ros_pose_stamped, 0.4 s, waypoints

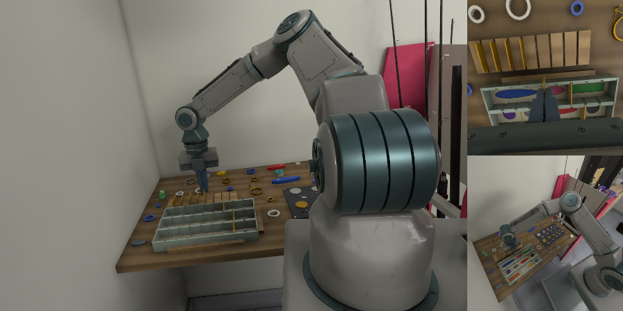R 424 -433 84, 0 0 -100, -98 -19 0, 1. Base. Camera 141 342 485, 21 -91 -35, -98 -18 -12
pose: {position: {x: 0.4238, y: -0.4327, z: 0.0839}, orientation: {x: 0.772, y: -0.635, z: 0.000, w: 0.001}}
gripper: {position: 0.0008}
base: {forward: 0.0000, left: 0.0000, turn_left: 0.000}

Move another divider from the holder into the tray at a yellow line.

pose: {position: {x: 0.3878, y: -0.3366, z: 0.0740}, orientation: {x: 0.769, y: -0.640, z: -0.002, w: 0.001}}
gripper: {position: 0.0000}
base: {forward: -0.0002, left: 0.0000, turn_left: 0.000}
